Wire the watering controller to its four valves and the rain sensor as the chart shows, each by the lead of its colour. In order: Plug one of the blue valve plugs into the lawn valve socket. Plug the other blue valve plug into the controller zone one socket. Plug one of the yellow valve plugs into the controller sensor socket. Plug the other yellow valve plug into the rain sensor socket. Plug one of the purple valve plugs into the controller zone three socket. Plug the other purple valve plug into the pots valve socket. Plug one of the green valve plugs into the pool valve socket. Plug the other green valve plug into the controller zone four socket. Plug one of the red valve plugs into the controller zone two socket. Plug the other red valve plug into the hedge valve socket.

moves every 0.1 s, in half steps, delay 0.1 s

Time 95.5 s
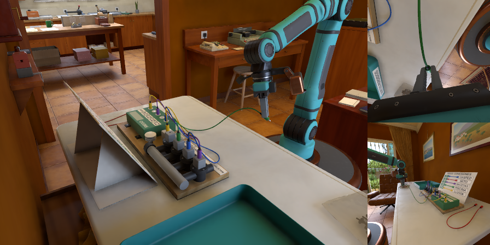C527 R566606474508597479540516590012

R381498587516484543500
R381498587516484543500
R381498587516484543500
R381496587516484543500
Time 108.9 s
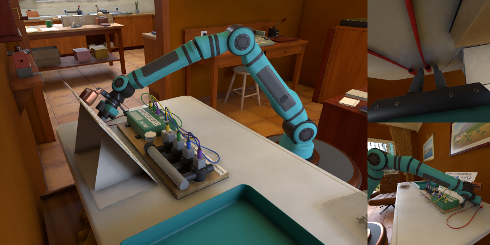C527 R398639507443568453564500423024

hold
hold
hold
hold
hold
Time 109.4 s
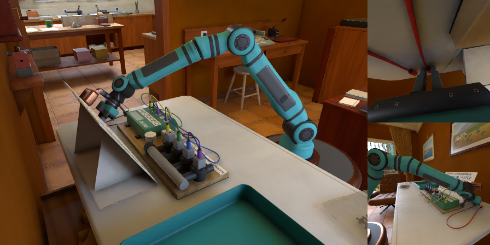C527 R398639507443568453564500423013

R506476499
R511452499499502498500
R514422501494510494500
R517404502489518488500
R517406502481528481500
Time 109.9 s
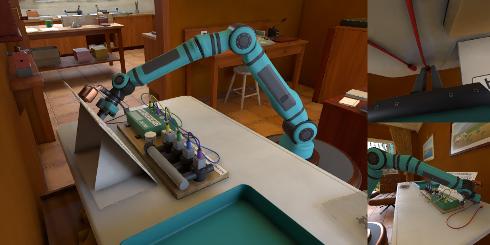C527 R399630507443568454561496421013

R514412501477532478500
R514424501475536475500
R512430501475536475500
R512432501475536475500
